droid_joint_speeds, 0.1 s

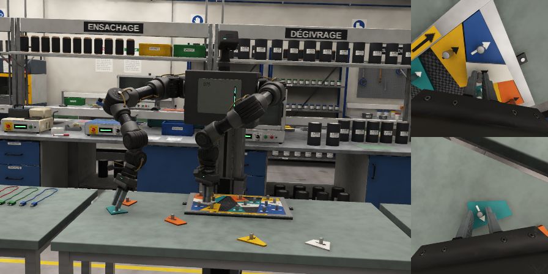R joints 81 27 -124 85 -56 -28 9, 582 -317 36, 31 -26 -91, -64 -77 0, 28. L joints 82 -5 -125 101 -57 -14 -18, 368 16 35, 0 0 -100, -54 -84 0, 13. Torso joints 894. Base. Camera 2239 487 581, -96 -25 -14, -26 97 4

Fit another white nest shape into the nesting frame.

[-0.08, -0.04, -0.01, -0.13, 0.08, 0.01, -0.07, 0.74, -0.05, 0.00, -0.02, -0.06, 0.02, -0.01, -0.05, 1.00, 0.000, 0.000, 0.000, 0.00]
